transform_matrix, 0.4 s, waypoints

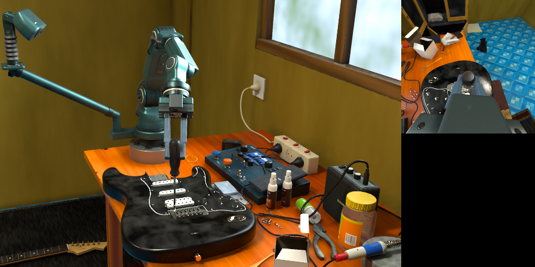R 456 -95 915, 64 -25 -73, -37 -93 0, 23. Camera 1474 -485 1359, -86 38 -34, 40 92 3
matrix: 0.680 -0.366 0.636 0.456 -0.268 -0.931 -0.249 -0.095 0.683 -0.001 -0.731 0.915; gripper: 0.023

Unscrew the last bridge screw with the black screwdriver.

matrix: 0.747 -0.022 0.664 0.453 -0.014 -1.000 -0.017 -0.096 0.664 0.003 -0.748 0.909; gripper: 0.000
